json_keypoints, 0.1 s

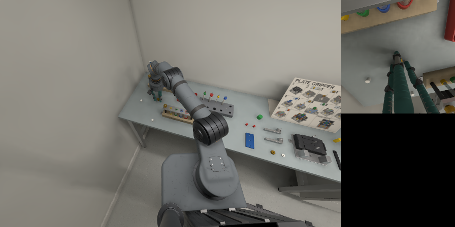R 670 235 18, 0 1 -100, 17 -98 0, 40. Camera 10 166 827, 54 -2 -84, -5 -100 0
{"arm": {"points": [669.8, 234.4, 138.2, 664.7, 264.3, 18.3, 675.1, 205.7, 18.0]}}

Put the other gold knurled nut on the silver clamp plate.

{"arm": {"points": [669.6, 234.4, 137.2, 664.7, 264.3, 17.3, 675.1, 205.7, 17.0]}}
